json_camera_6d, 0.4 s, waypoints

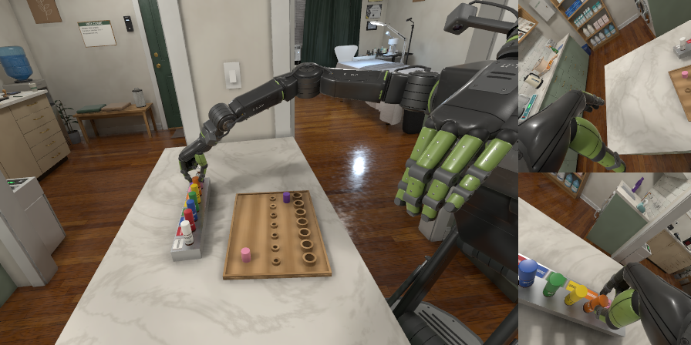R -206 19 861, 2 88 48, -100 0 4, 8, tips 15 29 124, 16 61 125, 7 45 63, -10 42 56, -22 41 51. L 216 14 314, 7 88 48, 91 -25 33, 96, tips 15 12 123, 21 -106 124, 4 -106 125, -13 -107 122, -28 -104 102. Base. Camera 511, -6 -88 -48
{"right": {"position": [-0.206, 0.019, 0.861], "rotation": [-0.031, 0.478, -0.878, -0.999, 0.005, 0.038], "gripper": 0.008, "thumb": [0.015, 0.029, 0.124], "index": [0.016, 0.061, 0.125], "middle": [0.007, 0.045, 0.063], "ring": [-0.010, 0.042, 0.056], "little": [-0.022, 0.041, 0.051]}, "left": {"position": [0.216, 0.014, 0.314], "rotation": [-0.409, -0.411, 0.815, 0.910, -0.249, 0.332], "gripper": 0.096, "thumb": [0.015, 0.012, 0.123], "index": [0.021, -0.106, 0.124], "middle": [0.004, -0.106, 0.125], "ring": [-0.013, -0.107, 0.122], "little": [-0.028, -0.104, 0.102]}, "base": [0.000, 0.000, 0.000]}

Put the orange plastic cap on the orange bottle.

{"right": {"position": [-0.206, 0.020, 0.861], "rotation": [-0.031, 0.478, -0.878, -0.999, 0.005, 0.038], "gripper": 0.016, "thumb": [0.015, 0.023, 0.124], "index": [0.016, 0.068, 0.126], "middle": [0.007, 0.045, 0.064], "ring": [-0.010, 0.042, 0.057], "little": [-0.021, 0.041, 0.051]}, "left": {"position": [0.216, 0.014, 0.314], "rotation": [-0.409, -0.411, 0.814, 0.910, -0.249, 0.332], "gripper": 0.096, "thumb": [0.015, 0.012, 0.123], "index": [0.021, -0.106, 0.124], "middle": [0.004, -0.106, 0.125], "ring": [-0.013, -0.107, 0.122], "little": [-0.028, -0.104, 0.102]}, "base": [0.000, 0.000, 0.000]}
